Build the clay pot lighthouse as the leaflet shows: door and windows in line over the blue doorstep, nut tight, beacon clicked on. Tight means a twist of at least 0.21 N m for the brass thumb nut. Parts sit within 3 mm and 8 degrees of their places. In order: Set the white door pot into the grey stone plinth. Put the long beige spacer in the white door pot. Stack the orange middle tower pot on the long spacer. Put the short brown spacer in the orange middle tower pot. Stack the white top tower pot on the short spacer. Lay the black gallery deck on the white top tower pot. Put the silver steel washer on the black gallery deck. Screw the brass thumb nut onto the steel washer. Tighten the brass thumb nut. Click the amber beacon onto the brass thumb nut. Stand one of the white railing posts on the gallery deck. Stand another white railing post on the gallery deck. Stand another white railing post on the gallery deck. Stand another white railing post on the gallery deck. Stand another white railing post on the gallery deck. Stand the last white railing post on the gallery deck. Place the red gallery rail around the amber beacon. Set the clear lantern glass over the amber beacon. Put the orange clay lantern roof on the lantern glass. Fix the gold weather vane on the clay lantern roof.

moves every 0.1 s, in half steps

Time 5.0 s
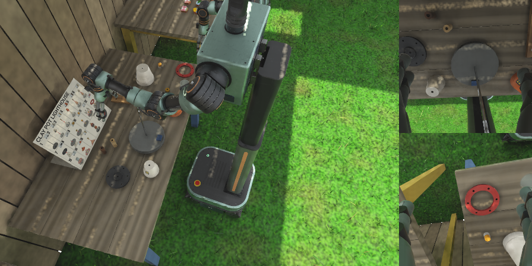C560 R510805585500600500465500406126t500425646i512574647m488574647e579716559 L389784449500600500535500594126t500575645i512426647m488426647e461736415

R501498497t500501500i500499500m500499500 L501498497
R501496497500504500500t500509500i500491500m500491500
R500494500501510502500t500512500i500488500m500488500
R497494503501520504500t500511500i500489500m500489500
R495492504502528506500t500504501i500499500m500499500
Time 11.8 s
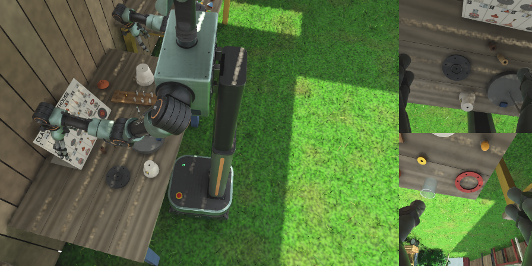C560 R419794571544590505489500599101t500440645i512559647m488559647e465732533 L350784396500600500510500599126t500575645i512426647m488426647e429736381

B530521533
B519513521
B508505509
hold
hold
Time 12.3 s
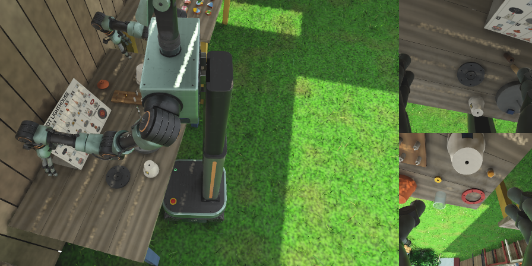C560 R399793559544590508482500598101t500440645i512559647m488559647e448732524 L342784379501600500503500600126t500575645i512426647m488426647e422736371

hold
hold
hold
hold
R503496497
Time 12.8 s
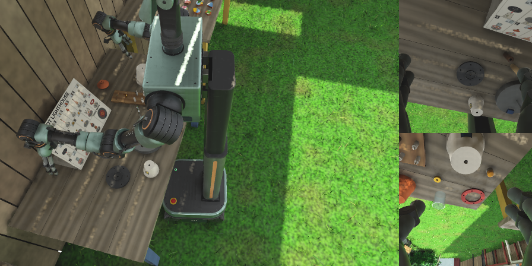C560 R399794560543590508483500598101t500440645i512559647m488559647e448732524 L342784380501600500503500600126t500575645i512426647m488426647e421736371

hold
hold
R504498499 L504498499
R501506496e492508496 L501508496e495504498
R500518494e494522496 L501522496e495518498
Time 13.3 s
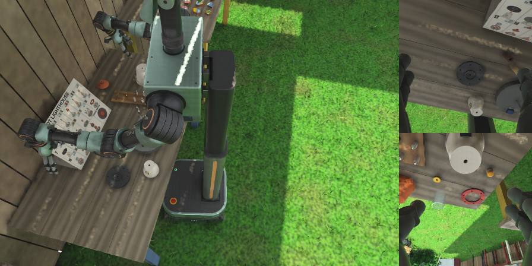C560 R400794560543590507483500598101t500440645i512559647m488559647e448733524 L343785380500600500503500600126t500575645i512426647m488426647e421736371

R501532496e495534498 L501534497e497532499
R502546499e494540496 L502546499e497540499
R504548501e492542496 L502548499e497540499
R504544499e494540496 L504544499e497538499
R501536497e495540498 L503536497e497538499
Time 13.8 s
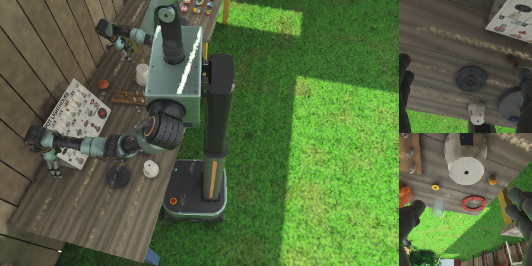C560 R400807560543590507483500598101t500440645i512559647m488559647e447744524 L343797380500600500503500600126t500575645i512426647m488426647e422747371

R501534497e496540499 L503536497e496538499
R501538497e495542498 L503542497e496540499
R504540499e495542498 L501542497e497540499
R504538499e496542499 L502540499e496540499
R502530499e498540501 L502532499e496538499
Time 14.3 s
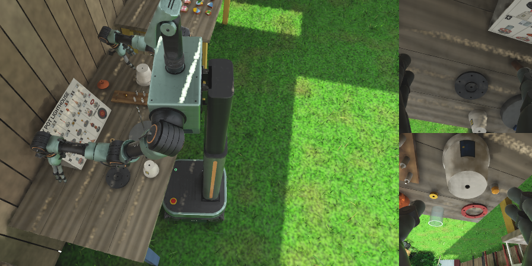C560 R400818560543590507483500598101t500440645i512559647m488559647e447755524 L343808380500600500503500600126t500575645i512426647m488426647e422758371

R501520497e498534501 L504520499e496532499
R503506497
hold
hold
L503502497
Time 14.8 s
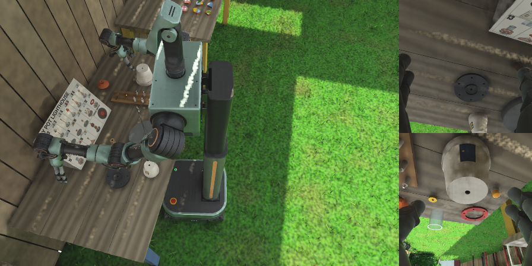C560 R400820560543590508483500598101t500440645i512559647m488559647e448759524 L343811380500600500503500600126t500575645i512426647m488426647e421763371

hold
R504502499
R513516502
R525532506
R535552509
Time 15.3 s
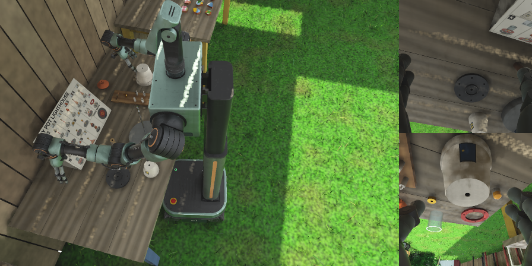C560 R401823560543590507483500598101t500440645i512559647m488559647e449760524 L343811380500600500503500600126t500575645i512426647m488426647e421763371

R539562509501502502500
R536560504
R527546503
R519532500
R511518500 L501498497
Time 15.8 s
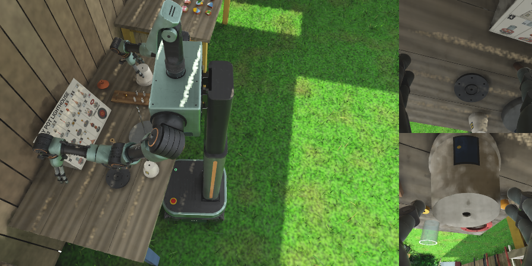C560 R410839562543590507484500599101t500440645i512559647m488559647e453763523 L343811380500600500503500600126t500575645i512426647m488426647e421763371

hold
R504500499
Rt500504500i500498500m500498500
Rt500508500i500495500m500495500
Rt500507500
